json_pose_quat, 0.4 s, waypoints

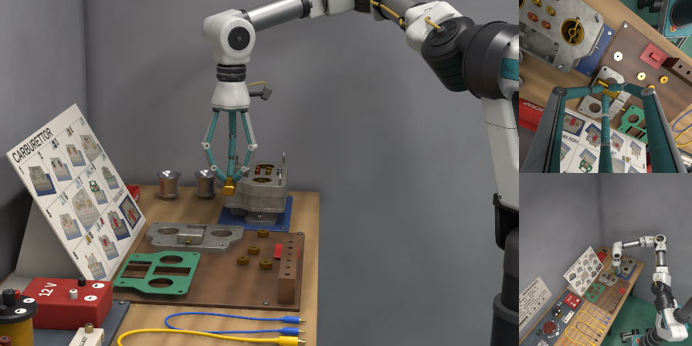R 303 -564 131, 0 0 -100, 54 84 0, 10, tips 0 -11 198, 10 5 199, -10 6 199. Base. Camera 1109 966 644, -48 -83 -28, -87 49 2
{"arm": {"position": [0.303, -0.564, 0.131], "rotation": [0.001, 0.282, 0.959, 0.002], "gripper": 0.010, "thumb": [0.000, -0.011, 0.198], "index": [0.010, 0.005, 0.199], "middle": [-0.010, 0.006, 0.199]}, "base": [0.000, 0.000, 0.000]}

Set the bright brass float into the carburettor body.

{"arm": {"position": [0.243, -0.647, 0.162], "rotation": [-0.001, 0.289, 0.957, 0.000], "gripper": 0.000, "thumb": [0.000, -0.007, 0.196], "index": [-0.001, 0.002, 0.195], "middle": [0.001, 0.003, 0.195]}}
